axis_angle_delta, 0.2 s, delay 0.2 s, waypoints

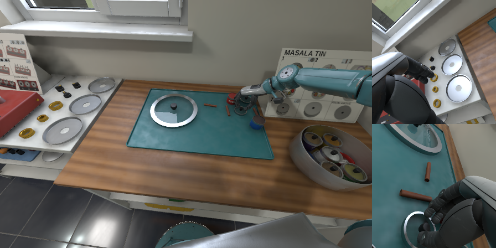R 592 -385 39, 3 3 -100, 71 70 4, 23, tips 15 28 125, 24 66 125, 7 65 125. L 387 415 398, 0 0 -100, -100 0 0, 96, tips 15 12 123, 21 -106 124, 4 -106 125. Base. Head -11 50. Camera 168 -15 497, 62 -13 -77, -20 -98 0

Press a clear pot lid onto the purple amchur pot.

right position: 0.0 0.0 -0.8; rotation: -0.47 -0.05 0.88 0.3; gripper: 0.9; thumb: 0.0 0.8 0.0; index: 0.0 -0.7 0.0; middle: 0.0 -0.7 0.0
left position: 0.0 0.0 0.0; rotation: 0.02 0.76 0.65 0.1
base: 0.0 0.0 0.0
